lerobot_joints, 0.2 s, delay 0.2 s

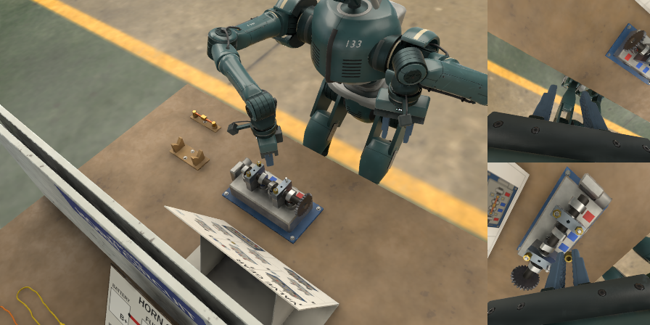R joints 104 6 -97 74 -74 89 -74, 486 27 172, -1 0 -100, -64 -77 0, 12. L joints 130 71 -93 115 -61 114 -112, 329 318 313, 1 -1 -100, 31 -95 2, 40. Torso joints 332. Base. Camera 1056 628 1141, -41 -51 -76, -66 73 -14
{"right_j1.pos": 104.3, "right_j2.pos": 5.8, "right_j3.pos": -97.1, "right_j4.pos": 73.6, "right_j5.pos": -74.3, "right_j6.pos": 88.9, "right_j7.pos": -73.9, "right_grip.pos": 11, "left_j1.pos": 130.2, "left_j2.pos": 70.9, "left_j3.pos": -92.8, "left_j4.pos": 115.0, "left_j5.pos": -61.3, "left_j6.pos": 114.4, "left_j7.pos": -111.8, "left_grip.pos": 37, "t1.pos": 331.8, "forward.pos": 0.0, "left.pos": 0.0, "turn_left.pos": 0.0}

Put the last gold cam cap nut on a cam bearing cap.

{"right_j1.pos": 102.3, "right_j2.pos": -6.1, "right_j3.pos": -96.5, "right_j4.pos": 59.8, "right_j5.pos": -75.2, "right_j6.pos": 89.4, "right_j7.pos": -83.3, "right_grip.pos": 0, "left_j1.pos": 130.2, "left_j2.pos": 70.9, "left_j3.pos": -92.8, "left_j4.pos": 115.0, "left_j5.pos": -61.3, "left_j6.pos": 114.4, "left_j7.pos": -111.8, "left_grip.pos": 37, "t1.pos": 331.8, "forward.pos": -0.2, "left.pos": 0.1, "turn_left.pos": 0.0}
